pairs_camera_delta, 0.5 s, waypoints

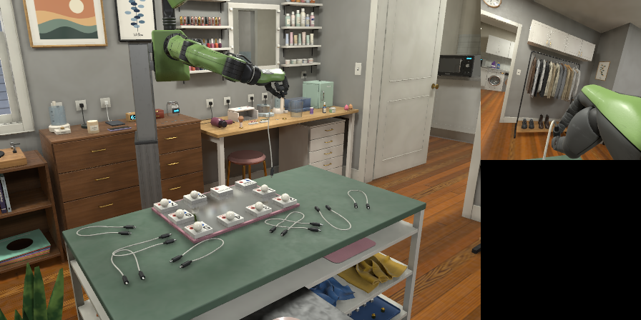R 149 -240 1375, 43 61 67, 86 -49 -11, 1, tips 15 36 124, 16 59 125, 6 45 65, -10 42 58. Base. Camera 1415, -2 -96 -29

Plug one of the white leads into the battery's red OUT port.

position x=+0 y=+0 z=+0 rotation rx=-0.1 ry=+0.2 rz=+0.0 grip=-1 thumb thumb_x=+0 thumb_y=+5 thumb_z=-1 index index_x=+0 index_y=-5 index_z=-1 middle middle_x=+0 middle_y=+0 middle_z=+0 ring ring_x=+0 ring_y=+0 ring_z=+0 | base forward=+0 left=+0 turn_left=+0.0
